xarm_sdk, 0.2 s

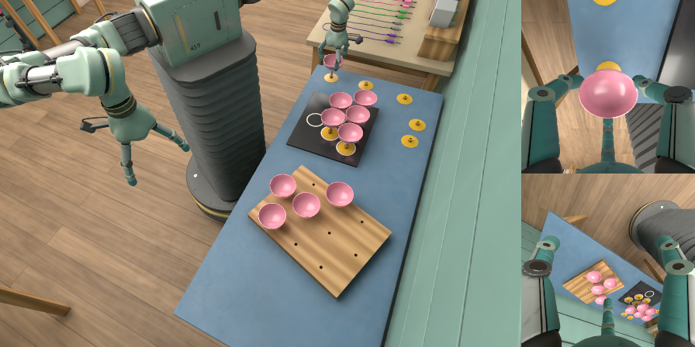R 438 -329 385, 0 0 -100, -57 82 0, 142, tips 0 -82 147, 71 41 147, -71 41 147. L 192 505 94, 0 1 -100, 86 -50 -1, 78, tips 0 47 146, 41 -24 147, -41 -24 147. Base. Camera 967 -319 952, -48 25 -84, 56 83 -8
right.set_servo_cartesian([437.6, -328.9, 385.4, -180.0, 0.0, -145.1])
right.set_gripper_position(850)
right.move_thumb(0.0, -81.8, 146.7)
right.move_index(70.7, 40.8, 146.7)
right.move_middle(-70.7, 40.8, 146.7)
left.set_servo_cartesian([192.5, 504.6, 94.2, -179.5, -0.7, 59.8])
left.set_gripper_position(468)
left.move_thumb(0.0, 47.2, 146.4)
left.move_index(40.9, -23.8, 146.5)
left.move_middle(-40.5, -23.7, 146.8)
base.move(0.0, 0.0, 0.0)

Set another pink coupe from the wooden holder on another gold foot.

right.set_servo_cartesian([437.5, -329.0, 385.4, -180.0, 0.1, -145.1])
left.set_servo_cartesian([193.4, 504.8, 68.0, -180.1, -0.2, 59.8])
left.set_gripper_position(497)
left.move_thumb(0.0, 50.1, 146.4)
left.move_index(43.9, -24.7, 146.5)
left.move_middle(-42.5, -25.7, 146.8)
base.move(-0.1, 0.1, 0.0)
